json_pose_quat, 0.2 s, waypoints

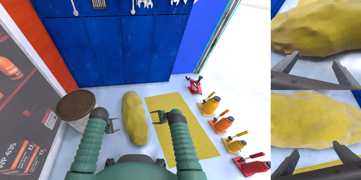R 616 -167 148, 29 64 -71, 85 17 49, 91. L 552 167 149, 51 -48 -71, -85 -16 -50, 91. Base. Head 0 47. Camera 113 0 1097, 68 0 -73, 0 -100 0
{"right": {"position": [0.616, -0.167, 0.148], "rotation": [0.069, -0.528, -0.761, -0.372], "gripper": 0.091}, "left": {"position": [0.552, 0.167, 0.149], "rotation": [0.005, -0.663, 0.646, -0.379], "gripper": 0.091}, "base": [0.000, 0.000, 0.000], "head": [0.001, 0.821]}

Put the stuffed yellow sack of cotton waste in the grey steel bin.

{"right": {"position": [0.615, -0.161, 0.096], "rotation": [0.065, -0.528, -0.760, -0.373]}, "left": {"position": [0.553, 0.162, 0.095], "rotation": [0.008, -0.664, 0.645, -0.378]}}
